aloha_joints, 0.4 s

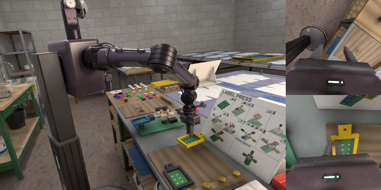R joints 89 79 -120 95 -59 -3 -59, 388 -465 71, 1 0 -100, -29 -96 0, 11. L joints 123 70 -131 129 -76 2 59, 356 287 212, 0 0 -100, 100 5 0, 70. Torso joints 813. Base. Camera -350 -961 575, 63 72 -29, 73 -67 -9
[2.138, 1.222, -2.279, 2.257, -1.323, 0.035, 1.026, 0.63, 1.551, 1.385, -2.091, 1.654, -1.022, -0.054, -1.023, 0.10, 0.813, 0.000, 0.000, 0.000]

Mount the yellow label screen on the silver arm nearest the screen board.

[2.139, 1.222, -2.279, 2.257, -1.323, 0.034, 1.025, 0.64, 1.562, 1.344, -2.082, 1.788, -1.044, -0.107, -1.629, 0.00, 0.813, 0.000, 0.000, 0.000]
